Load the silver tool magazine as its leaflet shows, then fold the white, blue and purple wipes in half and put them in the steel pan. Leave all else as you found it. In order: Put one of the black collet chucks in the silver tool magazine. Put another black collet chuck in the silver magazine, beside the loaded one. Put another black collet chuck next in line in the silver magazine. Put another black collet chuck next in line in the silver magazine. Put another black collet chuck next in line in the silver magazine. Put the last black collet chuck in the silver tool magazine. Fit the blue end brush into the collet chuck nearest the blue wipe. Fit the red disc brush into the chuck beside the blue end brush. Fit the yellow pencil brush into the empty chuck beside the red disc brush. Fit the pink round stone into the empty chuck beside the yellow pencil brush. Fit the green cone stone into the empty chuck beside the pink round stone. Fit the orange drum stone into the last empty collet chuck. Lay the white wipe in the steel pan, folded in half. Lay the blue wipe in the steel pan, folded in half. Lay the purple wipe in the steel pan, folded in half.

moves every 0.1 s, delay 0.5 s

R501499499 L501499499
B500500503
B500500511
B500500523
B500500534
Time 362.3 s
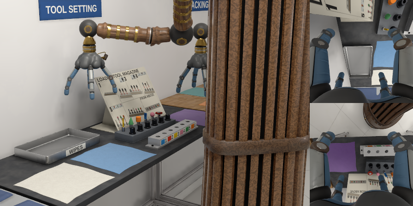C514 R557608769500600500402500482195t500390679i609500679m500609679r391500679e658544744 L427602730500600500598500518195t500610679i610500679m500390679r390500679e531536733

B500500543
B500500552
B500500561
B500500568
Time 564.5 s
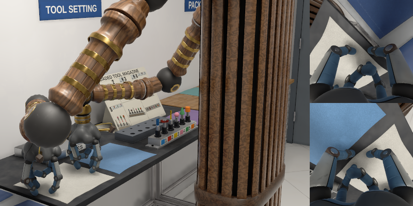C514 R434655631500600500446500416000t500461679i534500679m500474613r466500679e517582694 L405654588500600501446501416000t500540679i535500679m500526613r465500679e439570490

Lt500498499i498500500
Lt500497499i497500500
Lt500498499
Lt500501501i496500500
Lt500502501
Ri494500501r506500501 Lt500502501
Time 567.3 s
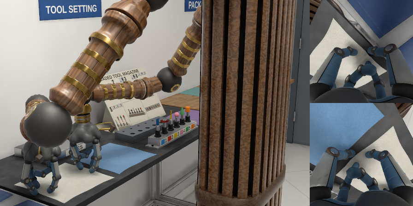C514 R434654631502600499446500416000t500461679i530499681m500474613r477500679e516582694 L405654588499600501446501416000t500539679i528500680m500526613r468500680e439570490

L504503499
R499503502
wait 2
R500503503i493501500r506500500
Ri494501500
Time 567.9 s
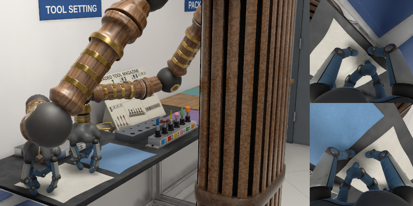C514 R434654631502600499446500416000t500461679i530499681m500474613r477500679e516582694 L405654588499600502446501416000t500539679i527499679m500526613r470500681e439570490

Ri494501500r506500500
Ri494500500r506500500
Rr506500499
Rr506500499
Ri494500500r507500498
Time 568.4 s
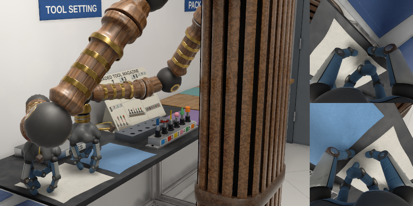C514 R434654631501600499446500416000t500461679i530500682m500474613r481500679e516582694 L405654588499600502446501416000t500539679i527499679m500526613r471500681e439570490

Ri493501499
hold
Ri491501498
hold
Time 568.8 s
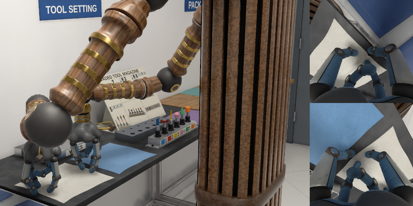C514 R434654631502600499446500416000t500461679i530500684m500474613r487500679e516582694 L405654588499600502446501416000t500539679i527499679m500526613r471500681e439570490

hold
Ri490500497 Li493500500r507500500
hold
Li493501500
Li493501500r507500500
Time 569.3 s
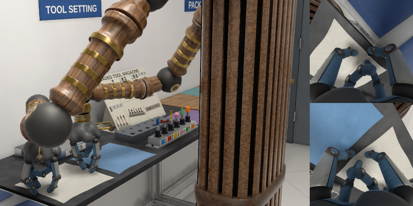C514 R434653631502600499446500416000t500461679i528500685m500474613r492500677e516582694 L405654588499600502446501416000t500539679i527499679m500526613r471500681e439570490

Ri490501497 L503504499i493500499
L503504499i493500499
Li492500498r509500498
Ri490500497 Li492500498r510500498
hold
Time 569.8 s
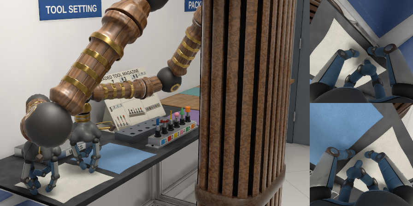C514 R434653631502600499446500416000t500461679i528499684m500474613r492500677e516582694 L405654588499600502446501416000t500539679i520500680m500526613r472500682e439570490

Ri489500497 Li497500499r511500497
Lr512500495
Ri489501496 Lr513500495
Ri506501500r494500501
